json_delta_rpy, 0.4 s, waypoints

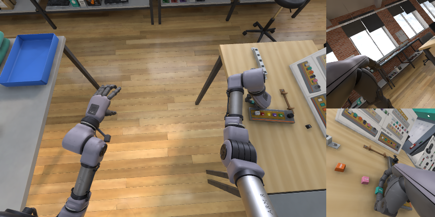R 596 -389 1, 0 0 -100, -18 -98 0, 6, tips 16 30 109, 22 56 110, 5 45 63, -12 43 56, -28 40 51. L 428 271 108, 63 -10 -77, -77 5 -63, 96, tips 15 12 123, 26 -105 124, 5 -106 125, -16 -106 122, -40 -102 103. Base. Camera 215 11 683, 36 7 -93, 20 -98 0

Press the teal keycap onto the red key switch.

{"right": {"position": {"x": 0.0, "y": 0.0, "z": -1.0}, "grip": 0.07, "thumb": {"thumb_x": 0.2, "thumb_y": -1.5, "thumb_z": 0.1}, "index": {"index_x": 0.0, "index_y": 1.0, "index_z": 0.0}, "middle": {"middle_x": 0.0, "middle_y": -0.4, "middle_z": 0.2}, "ring": {"ring_x": 0.1, "ring_y": 0.0, "ring_z": -0.1}, "little": {"little_x": 0.3, "little_y": -0.3, "little_z": 0.2}}, "left": {"thumb": {"thumb_x": 0.0, "thumb_y": -0.1, "thumb_z": 0.0}, "index": {"index_x": 0.0, "index_y": 0.1, "index_z": 0.0}, "middle": {"middle_x": 0.0, "middle_y": 0.1, "middle_z": 0.0}}, "base": {"forward": 0.0, "left": -0.2, "turn_left": 0.0}}
